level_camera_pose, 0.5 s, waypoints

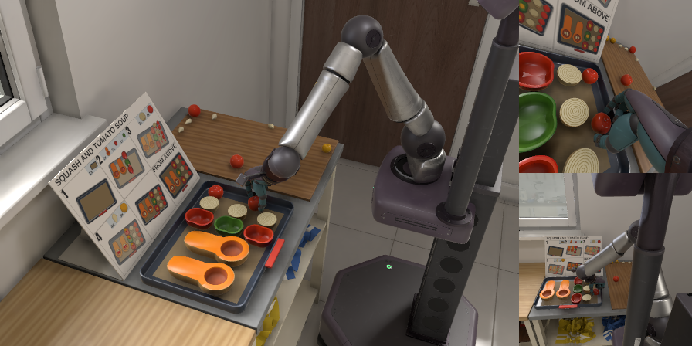R 1 1048 1173, 0 100 0, -48 0 88, 29, tips 15 16 124, 15 76 126, 6 43 69, -10 41 60, -22 40 55. Base. Camera 1080, 1 63 78, 100 -1 0
R500762543500600500452500588029t500500500i500500500m500500500r500500500l500500500 B500500500

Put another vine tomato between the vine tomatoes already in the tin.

R500756545500600500453500588028t500501500i500501500m500500505r500500504l500500502
